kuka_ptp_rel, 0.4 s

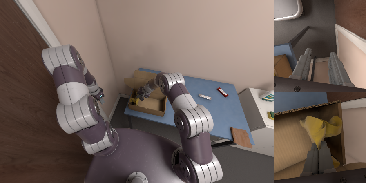R joints -28 52 27 70 53 29 -19, 467 122 915, 0 44 -90, 0 90 44, 6. L joints 36 13 38 107 0 22 -57, 316 376 1001, 1 0 -100, 34 94 0, 37. Torso joints 811. Base. Camera 12 20 1676, 55 14 -82, 24 -97 0

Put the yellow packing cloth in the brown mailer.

R: PTP_REL {A1 3.52, A2 0.64, A3 5.05, A4 -2.55, A5 7.53, A6 1.07, A7 -11.00}
R: GRIP(2.0)
